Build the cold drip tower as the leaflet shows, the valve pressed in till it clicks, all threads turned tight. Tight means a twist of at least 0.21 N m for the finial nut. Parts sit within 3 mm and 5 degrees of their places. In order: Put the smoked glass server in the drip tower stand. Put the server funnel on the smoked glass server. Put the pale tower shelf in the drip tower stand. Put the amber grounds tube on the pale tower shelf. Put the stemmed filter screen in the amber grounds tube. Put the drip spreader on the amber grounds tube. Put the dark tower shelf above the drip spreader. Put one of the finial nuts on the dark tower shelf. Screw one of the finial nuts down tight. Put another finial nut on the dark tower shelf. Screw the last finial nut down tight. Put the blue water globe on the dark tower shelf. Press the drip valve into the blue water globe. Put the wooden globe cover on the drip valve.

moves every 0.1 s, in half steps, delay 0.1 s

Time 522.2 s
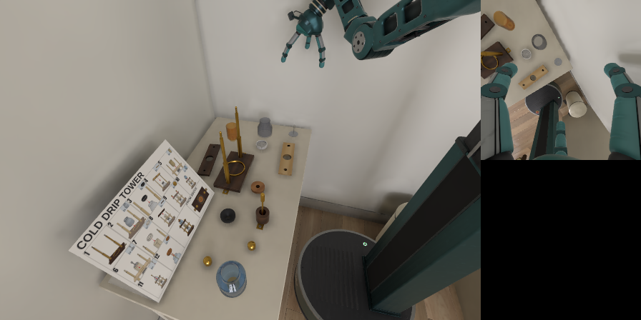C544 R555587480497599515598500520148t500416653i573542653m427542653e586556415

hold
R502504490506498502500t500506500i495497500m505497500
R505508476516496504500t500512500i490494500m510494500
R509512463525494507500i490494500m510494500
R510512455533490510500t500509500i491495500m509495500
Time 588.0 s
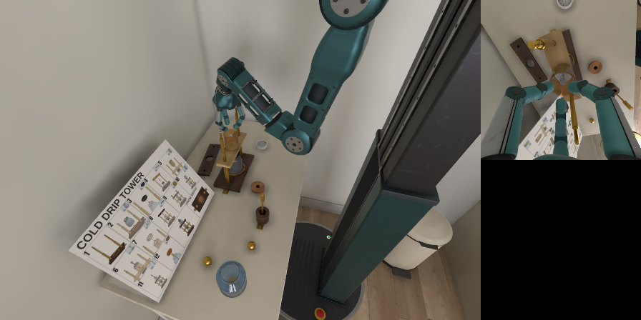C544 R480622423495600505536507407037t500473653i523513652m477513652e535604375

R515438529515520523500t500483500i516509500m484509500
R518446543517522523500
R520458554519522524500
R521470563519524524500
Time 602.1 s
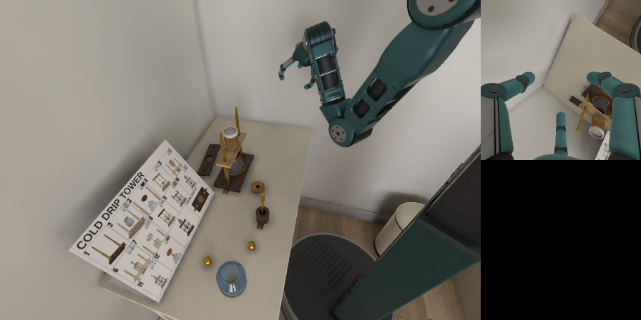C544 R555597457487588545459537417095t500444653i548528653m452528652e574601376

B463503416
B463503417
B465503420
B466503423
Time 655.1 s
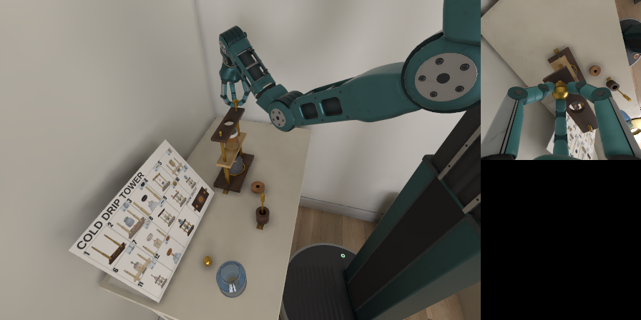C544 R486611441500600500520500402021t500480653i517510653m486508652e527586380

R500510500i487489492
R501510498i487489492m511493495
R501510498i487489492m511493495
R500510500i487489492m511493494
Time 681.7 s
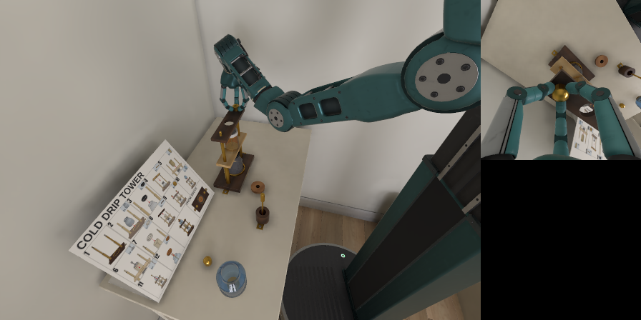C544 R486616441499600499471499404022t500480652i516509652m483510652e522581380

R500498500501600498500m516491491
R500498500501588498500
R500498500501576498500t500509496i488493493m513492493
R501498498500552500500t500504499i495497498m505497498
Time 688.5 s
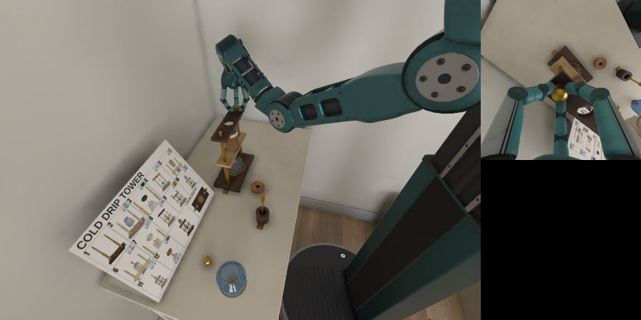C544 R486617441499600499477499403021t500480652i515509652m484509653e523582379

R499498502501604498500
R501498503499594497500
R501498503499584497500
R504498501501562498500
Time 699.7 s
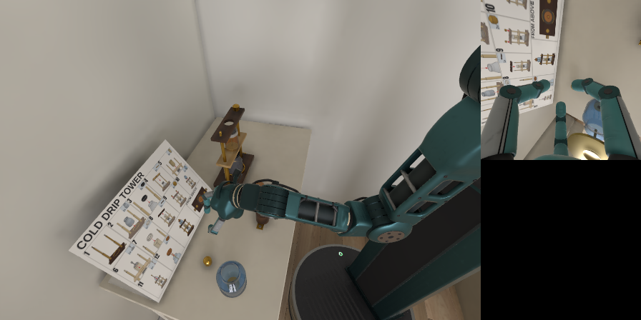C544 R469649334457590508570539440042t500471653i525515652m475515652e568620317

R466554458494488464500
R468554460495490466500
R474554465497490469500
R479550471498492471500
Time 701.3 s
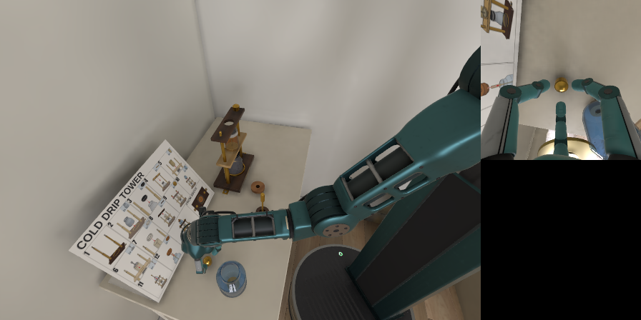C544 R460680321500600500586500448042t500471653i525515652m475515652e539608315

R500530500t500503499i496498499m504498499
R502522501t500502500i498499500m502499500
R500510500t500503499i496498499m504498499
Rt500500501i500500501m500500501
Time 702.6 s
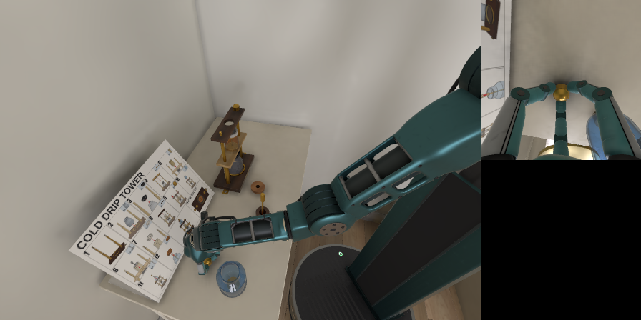C544 R460685321500600500586500448024t500482653i518511653m481511653e538607315

Rt500508496i486492494m514492494
Rt500511495i484491493m517491492
Ri485492493
Ri486492493
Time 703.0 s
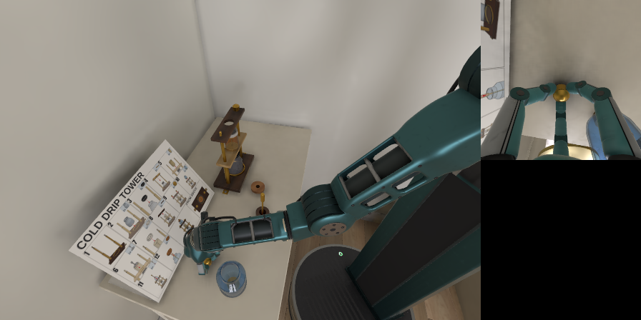C544 R460685321500600500586500448021t500483652i516510653m483510653e538607315

hold
hold
R499480502500502504500
R500458504501504509500
R506440513501506520500
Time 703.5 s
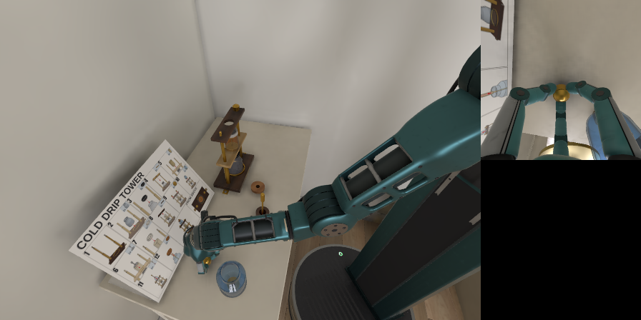C544 R459681322497600500585503447021t500483652i516510653m483510653e541609315

R508432524502506529500
R514424543503510539500
R515420557504512546500
R518420566507514551500
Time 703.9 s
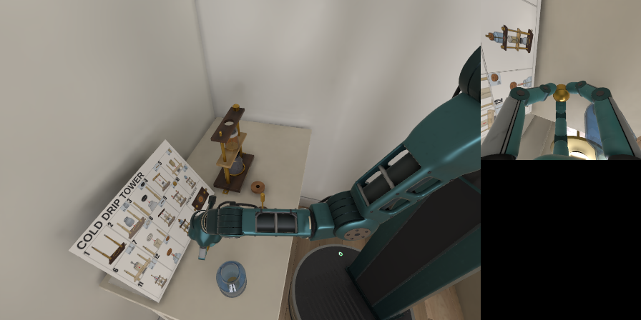C544 R461665330470595503577526442021t500483652i517510653m483510653e558617317

R518420573509516550500
R517422576509518546500i485493493
R516424578508518541500i485493493
R515426576508520531500i485493493
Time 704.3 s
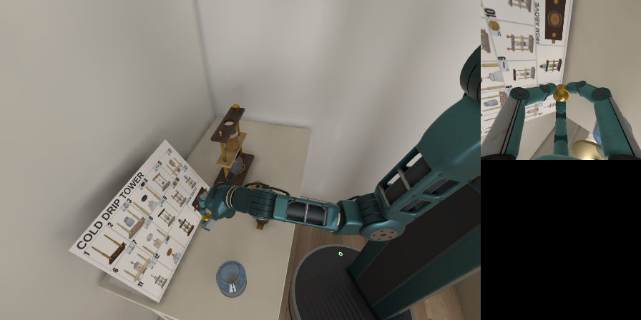C544 R464648345442580514557552436021t500483652i517510653m482510653e573621319

R513424575507520522500i485493493
R511418570504520508500i485493493
R511414568500520496500i485493493
R510416572493520485500i485493493
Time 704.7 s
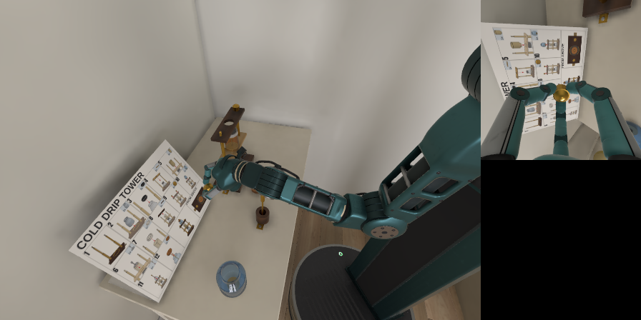C544 R467631361438575524543558430021t500483652i517510653m483510653e570621321

R510422578488520474500i485494493
R509428584483520464500i485494493
R512436590479518458500i485494493
R512442594475516457500i485494493
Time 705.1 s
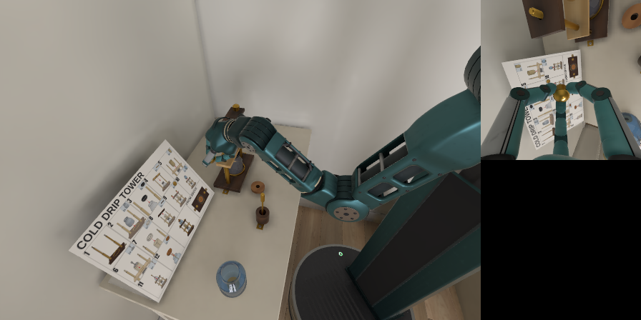C544 R470616378461589522543539419021t500483652i517510653m483510653e549612332

R512448594474516456500i485494493m516492492
R513456586476514461500i485494493
R512468577478512466500i485494493
R511482562484508475500i485494493
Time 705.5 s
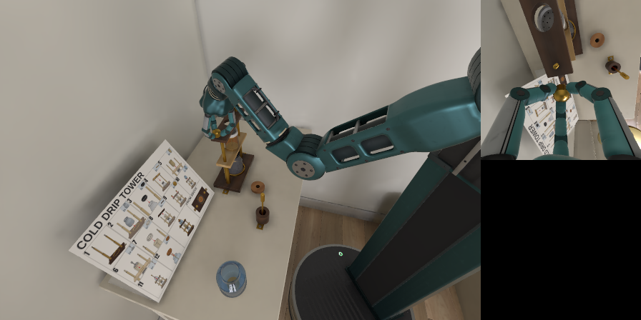C544 R473608396490599507542511410021t500483652i517510653m482510653e532593350

R508492548487506483500i485494493m516491492
R504508529493504491500i485494493
R501520513498502495500i485494493m516492492
R501518503i485494493m516492492
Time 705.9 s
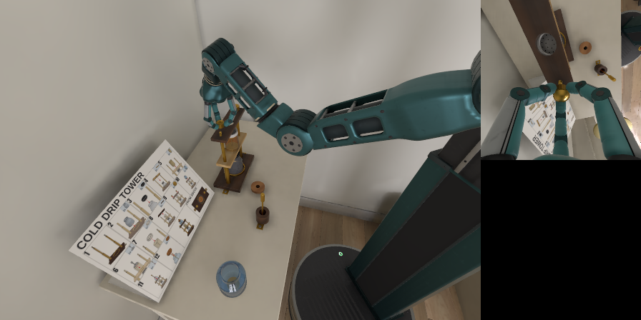C544 R475609403499600500540501408021t500483652i517510653m483510653e529586356

R500506500500500500500i484495493m516492492
Ri484495493m516492492
Ri484495493m516492492
Ri484495493m516492492
R496502499501500498500i484495493m516492492
R492506497i484495493m516492492
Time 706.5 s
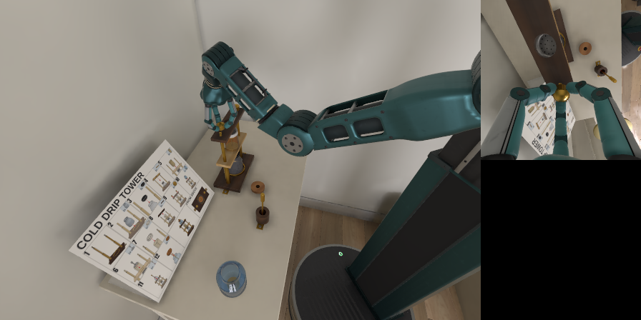C544 R475610403499600500540500408021t500483652i517510653m482510653e529586356

R492508497501500498500i484495493m516492492
R496508500i484495493m516492492
R499508502i484495493m516492492
R502510501i484495493m516492492
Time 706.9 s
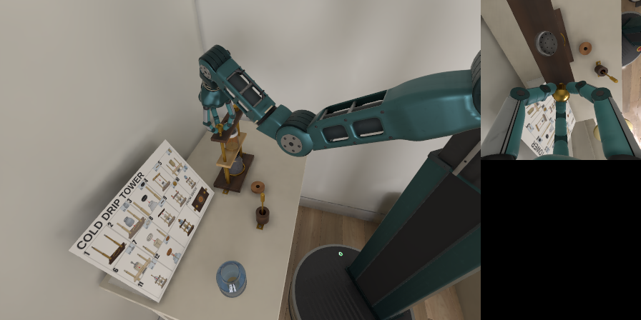C544 R473612403501600500540500408021t500483652i517510653m482510653e529586355

R503512499i484495493m516492492
R501512498i484495493m516492492
R500500500500500500500i484495493m516492492
Ri484495493m516492492
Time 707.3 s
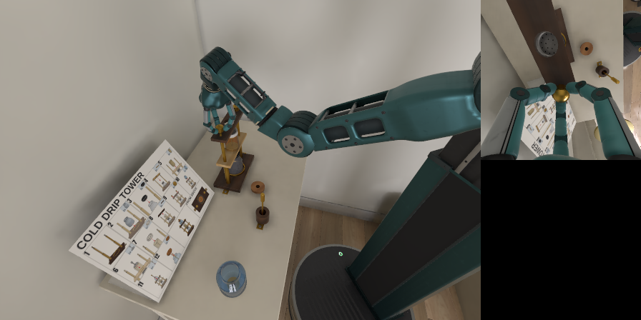C544 R473612403500600501540501408021t500483652i516509652m483510653e529586355

Ri484495493m516492492
Rt499509496i484495493m516492492
R501500498i484495493m516492492
Ri484495493m516492492
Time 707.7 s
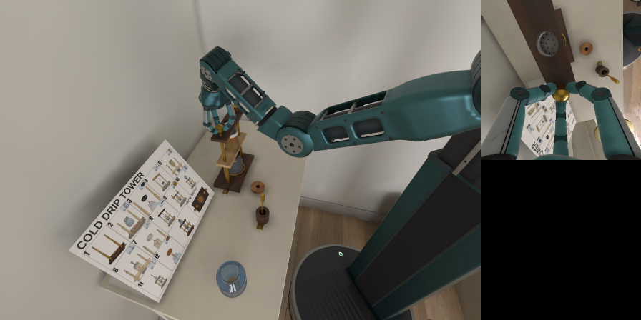C544 R473612403500600501540501408021t500483652i516509653m483510653e529587355

Ri484496493m516492492
R501496498i484496493m516492492
R501488498i484496493m516492492
R500486500i484496493m516492492
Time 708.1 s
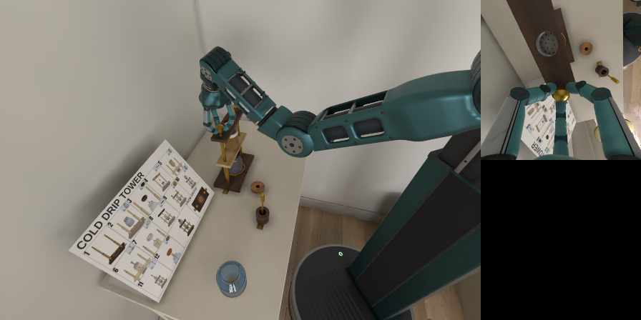C544 R474612403500600501540500408021t500483652i516510653m483510653e529586355

Ri484496493m516492492
R500498500501500498500i484496493m516492492
Ri484496493m516492492
R498498499500500500500i484496493m516492492
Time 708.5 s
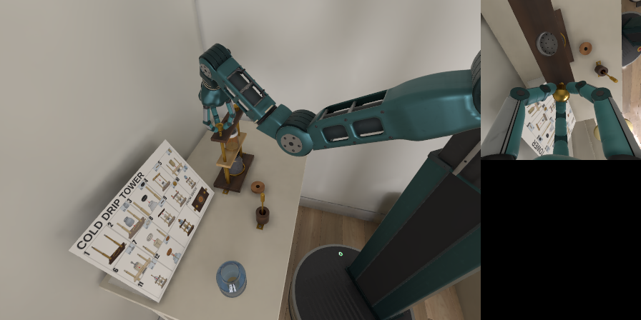C544 R474611403501600501540500408021t500483652i516510653m483510653e528586355

R500498500i484496493m516492492
Rt499509496i484496493m516492492
R500502500501500498500t499509496i484496493m516492492
R500506500t499509496i484496493m516492492
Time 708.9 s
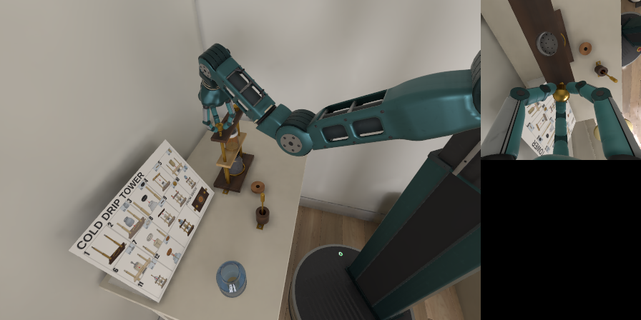C544 R473611403501600501540500408021t500483652i516510653m483510653e528586355

R500508500503500499500t499509496i484496493m516492492
R500510500t499509496i484496493m516492492
R501510498t499509496i484496493m516492492
R501510498t499509496i484496493m516492492
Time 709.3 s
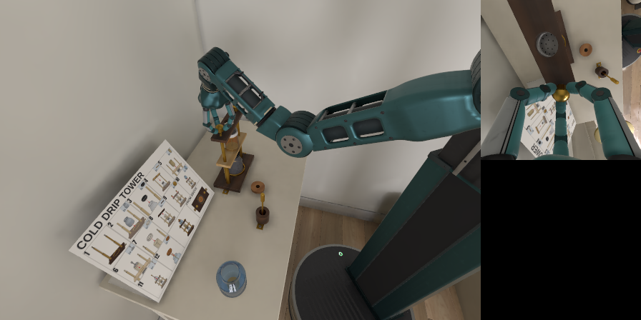C544 R473612403501600502540501408021t500483652i516510653m483510653e528586355

R501514498t499509496i484496493m516492492
R500500500t499509496i484496493m516492492
Rt499509496i484496493m516492492
Rt499509496i484496493m516492492
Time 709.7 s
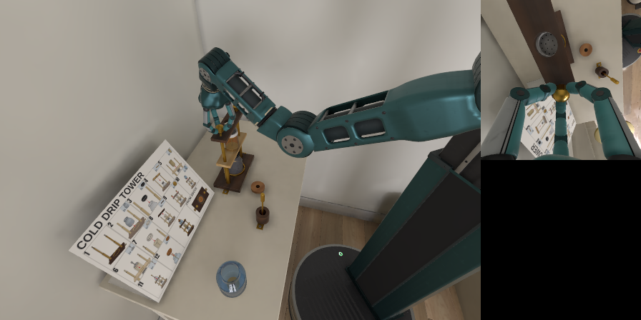C544 R473612403502600502540501408021t500483652i516509652m483510653e528586355

Rt499509496i484496493m516492492
Rt499509496i484496493m516492492
Rt499509496i484496493m516492492
Rt499509496i484496493m516492492
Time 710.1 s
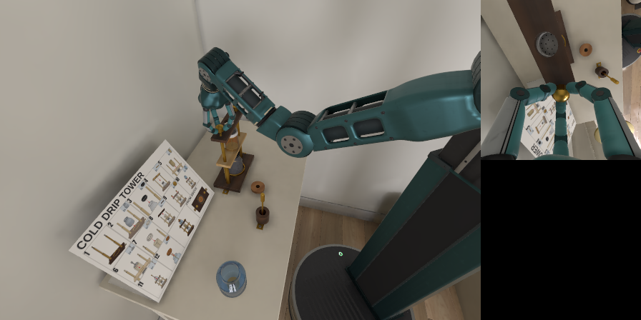C544 R473612403502600502540501408021t500482652i516509652m483510653e528586355

R501502498t499509496i484497493m516492492
R501504498t499509496i484497493m516492492
Rt499509496i484497493m516492492
Rt499509496i484497493m516492492
R500506500t499509496i484497493m516492492
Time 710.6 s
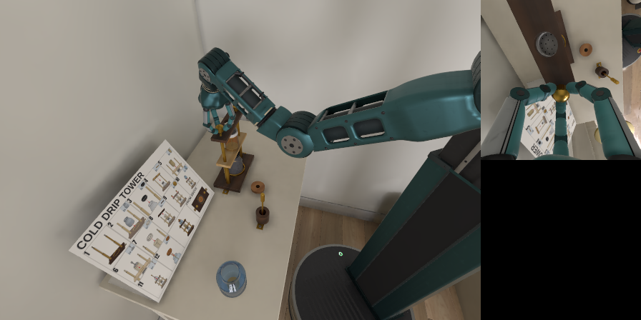C544 R473612403501600502540501408021t500482652i516509652m483510653e528586354

R500504500t499509496i484497493m516492492
R501502498t499509496i484497493m516492492
R501502498t499509496i484497493m516492492
R501500498t499509496i484497493m516492492
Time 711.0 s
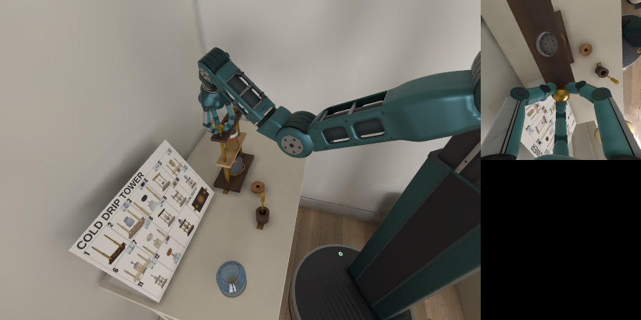C544 R473612403501600502540501408021t500482652i516509652m483510653e528586354

R498498499t499509496i484497493m516492492
R497500501t499509496i484497493m516492492
R499496504t499509496i484497493m516492492
Rt499509496i484497493m516492492
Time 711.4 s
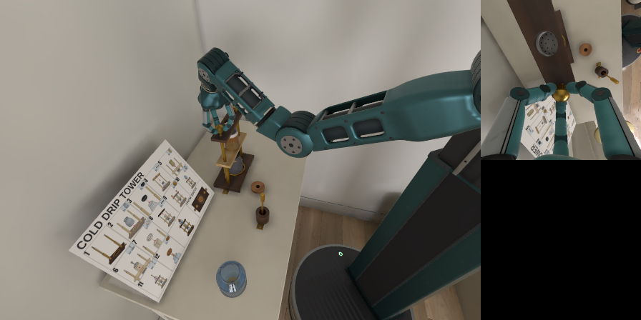C544 R473612403502600502540501408021t500483652i516509652m483510653e528586355

R501500503t499509496i484497493m516492492
R502504501t499509496i484497493m516492492
R500504500t499509496i484497493m516492492
R500506500t499509496i484497493m516492492
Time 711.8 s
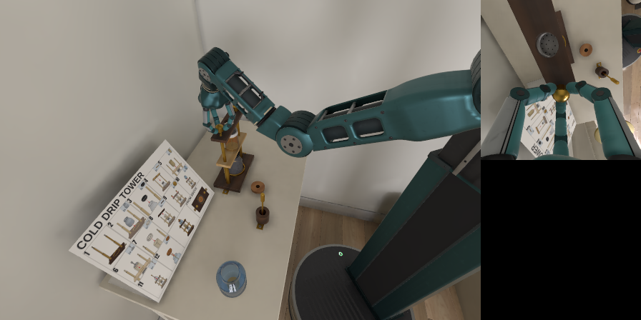C544 R473612404501600502540501408021t500483652i516509652m483510652e528586355

R501506498t499509496i484497493m516492492
R503504499t499509496i484497493m516492492
R503502499t499509496i484497493m516492492
Rt499509496i484497493m516492492
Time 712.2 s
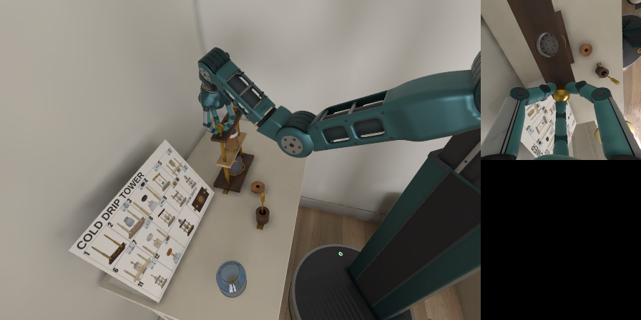C544 R473612403501600502540501408021t500482652i516509652m483510653e529586355

R505502498t499509496i484497493m516492492
R504500495t499508496i485497493m516492492
Rt499508496i485498493m516492492
Rt499509496i484498493m516492492
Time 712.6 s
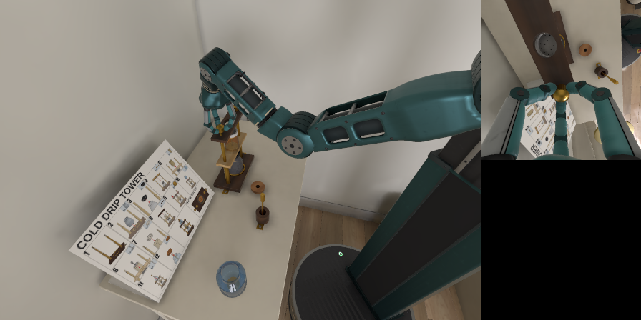C544 R474612403502600502540501408021t500482652i516510652m483510653e529587354

R497496497i484498494m516492492
R494498498t499509497i484498494m516492492
R496502500t499508497i484498494m516492492
R500504500t499508496i484497493
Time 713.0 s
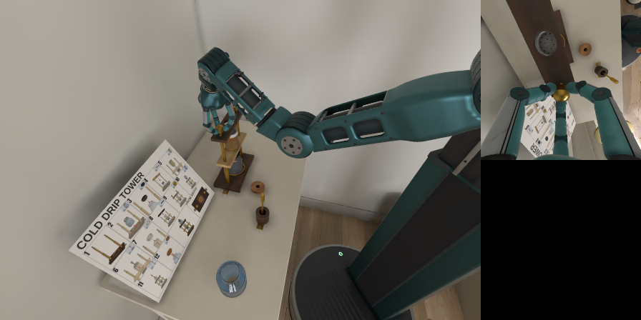C544 R473613403502600502540501408021t500482652i517510652m483510653e528586354

R500504500t499509496i484498494m516492492
R500506500t499509496i484498494m516492492
R500506500t499508496i484498493
R500504500t499508496i484498493
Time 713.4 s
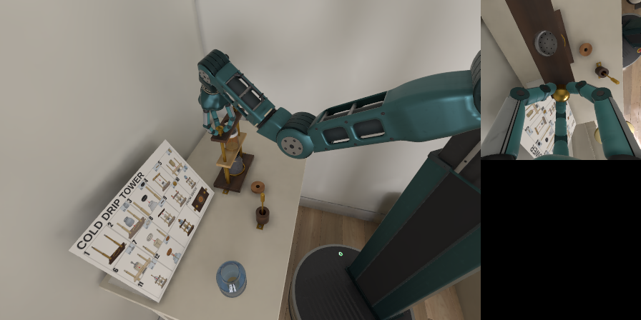C544 R473614403502600502540501408021t500482652i517510652m483510653e529587354

R500504500t499508496i484498493
R500504500t499508497i484498494m516492492
R500506500t499508497i484498494m516492492
R500506500t499508497i484498494m516492492
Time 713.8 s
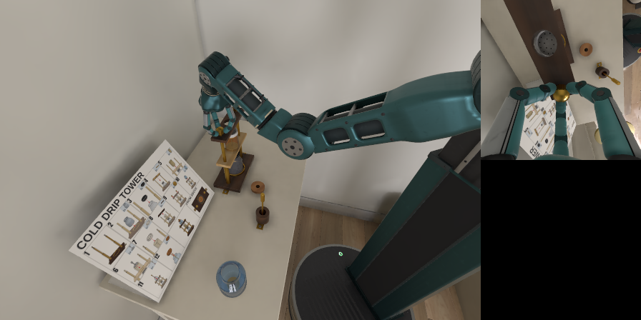C544 R473615403502600502540501408021t500482652i517510652m483510653e529587354

R500506500t499509496i484498493
R498504499t499509496i484498493m516492492
R498506499t499508496i484498493m516492492
R500506500t499508496i484498493
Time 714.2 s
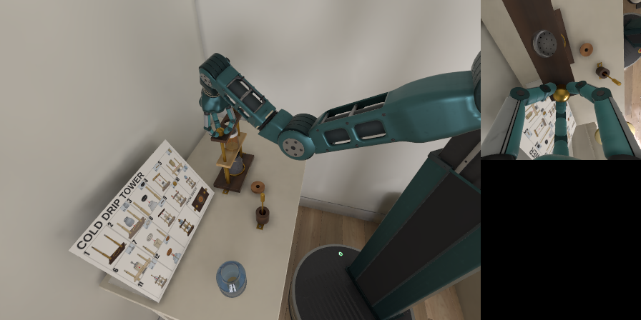C544 R473616403501600502540501408021t500482652i517510652m483510652e529588354

R500508500t499508497i484498494m516492492
R500508500499500497500t499508497i484498494m516492492
Rt499508497i484498494m516492492
R500508500498500499500t499509496i484498494m516492492
Rt499508496i484498494m516492492
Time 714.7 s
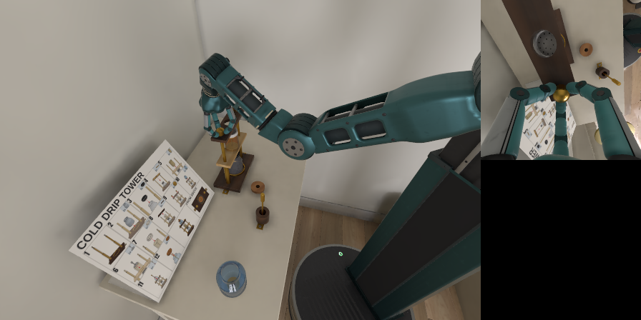C544 R473616403502600502540501408021t500482652i517510652m483510652e529588354

R501506498t499508496i484498494m516492492
R497500501500500500500t499508496i484498494m516492492
Rt499509497i485498494m516492492
Rt499508497i484497494m516492492
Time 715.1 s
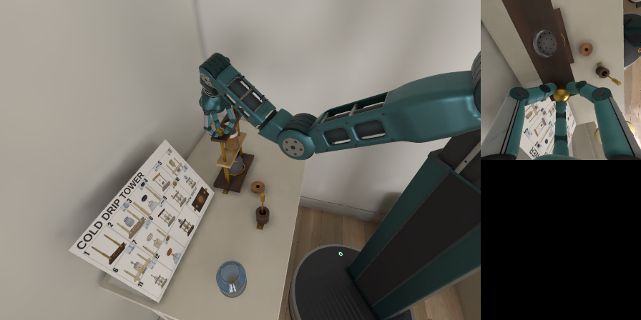C544 R473615403501600501540501408021t500482652i517510653m483510652e529588354

Rt499508496i484497493m516492492
Rt499508496i484497493m516492492
Rt499510495i482496492m519491490
R498502499499502502500t499510496i481496492m519490490
R499502497497512503500t499510495i481496491m519491490
R499502497497544501500t499510495i481496491m519491490
R497502497500574500500t499511495i481496492m519491490
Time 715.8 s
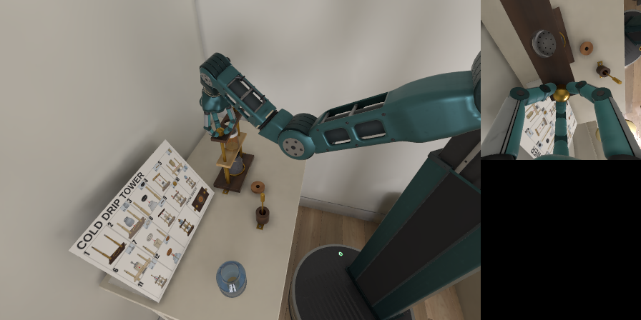C544 R474616403500600500533500406021t500482652i516510652m483510652e528587354

R497502497500586500500t499510495i482496492m519491490
R497500497500588500500t499510495i482496492m519491490
R496502499500590500500t499510495i482496492m519491490
R496502499500588500500t499511495i482496492m519491490
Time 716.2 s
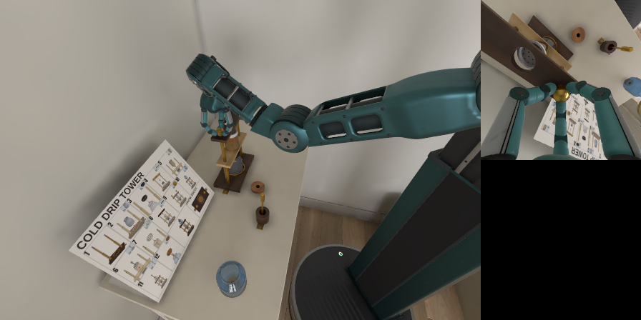C544 R474616403500600500472500404021t500482652i517510652m483510652e522577355

R496500499500586500500t499510496i481496492m519491490
R494502498501578498500t499508497i487496494m514493493
R496502500501552498500t500503499i495499498m505497498
R496502500500518500500t500500499i501500500m499500500
